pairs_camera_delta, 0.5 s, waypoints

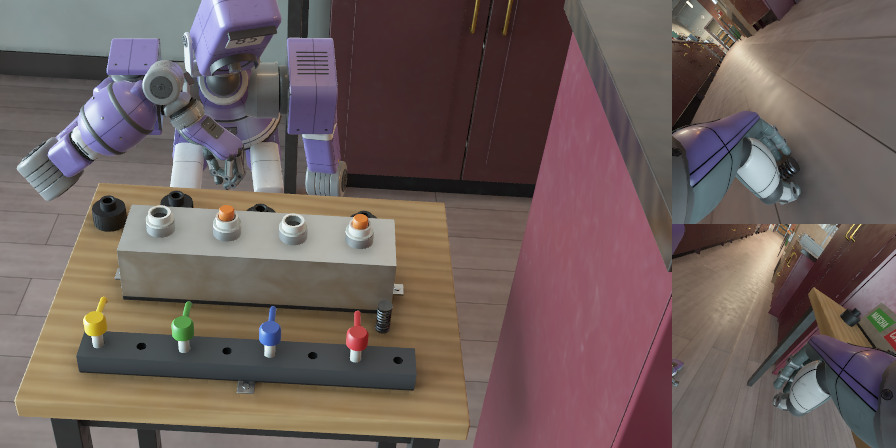R -214 -85 1714, -5 78 63, 94 24 -23, 5, tips 15 37 124, 24 57 125, 6 57 125, -10 40 66. L 55 319 2438, -4 68 73, -99 -13 7, 40, tips 15 -19 125, 23 -74 125, 6 -75 126, -10 -40 66. Base. Camera 1789, 5 -78 -63

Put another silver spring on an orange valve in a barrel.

R: position x=+0 y=+0 z=+1 rotation rx=+0.5 ry=-0.2 rz=+0.3 grip=-1 thumb thumb_x=+0 thumb_y=-1 thumb_z=+0 index index_x=+0 index_y=+0 index_z=+0 middle middle_x=+0 middle_y=+0 middle_z=+1 ring ring_x=+0 ring_y=+0 ring_z=+0 | L: position x=+0 y=+0 z=-1 rotation rx=-0.5 ry=+0.1 rz=+0.0 grip=-28 thumb thumb_x=+0 thumb_y=-16 thumb_z=+0 index index_x=+1 index_y=+15 index_z=+0 middle middle_x=+0 middle_y=+16 middle_z=+0 ring ring_x=+0 ring_y=+0 ring_z=-1 | base forward=+0 left=+0 turn_left=+0.0
